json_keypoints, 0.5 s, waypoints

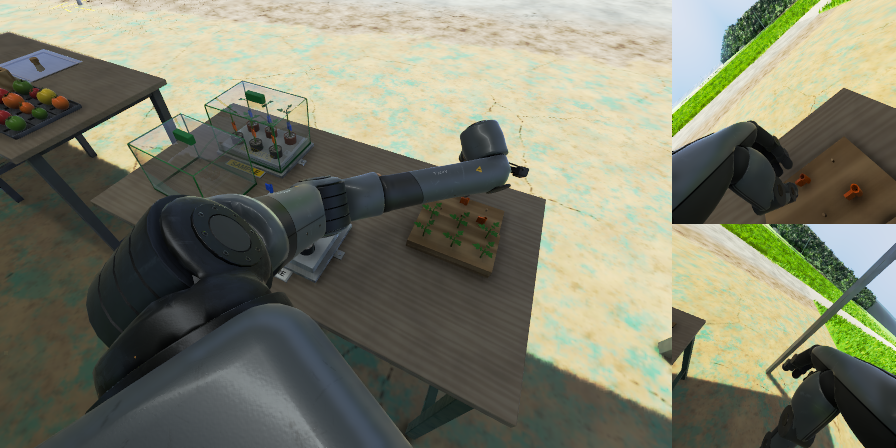R 515 -305 1318, 0 0 -100, 100 0 0, 96, tips 17 -13 122, 29 106 123, 6 107 125, -18 107 121. L 734 301 897, -1 0 -100, -92 -39 1, 18, tips 17 -29 123, 25 -64 125, 6 -64 124, -13 -40 67. Base. Head 52 50. Camera 99 59 1446, 40 50 -77, 78 -62 0
{"right": {"points": [514.7, -304.5, 1438.1, 456.6, -304.5, 1318.2, 572.6, -304.6, 1318.1], "thumb": [16.8, -12.7, 121.9], "index": [29.1, 106.0, 123.5], "middle": [5.6, 107.0, 124.6], "ring": [-18.0, 106.8, 121.1]}, "left": {"points": [735.7, 301.4, 1017.2, 716.9, 293.6, 897.4, 751.8, 308.6, 897.0], "thumb": [16.8, -29.3, 123.4], "index": [25.0, -63.8, 124.6], "middle": [5.6, -63.7, 124.2], "ring": [-13.1, -40.2, 66.5]}, "base": [0.0, 0.0, 0.000], "head": [0.899, 0.873]}

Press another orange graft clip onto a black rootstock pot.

{"right": {"points": [513.7, -303.7, 1438.8, 455.6, -303.7, 1318.8, 571.6, -303.7, 1318.7]}, "left": {"points": [740.7, 298.6, 1002.6, 722.7, 290.7, 882.7, 757.6, 306.0, 882.5], "thumb": [16.7, -29.0, 123.3], "index": [25.1, -63.7, 124.6], "ring": [-13.2, -40.3, 66.1]}}
